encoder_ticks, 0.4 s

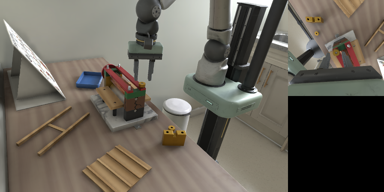R joints -12 15 -3 109 1 56 120, 489 72 194, 0 0 -100, 93 -38 0, 38. Torso joints 498. Base. Camera 851 637 506, -48 -72 -50, -86 51 8
1912,2219,2010,3286,2061,2689,3418,38,498,0,0,2048

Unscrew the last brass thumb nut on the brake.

1913,2241,2009,3310,2065,2638,3417,38,498,0,0,2048
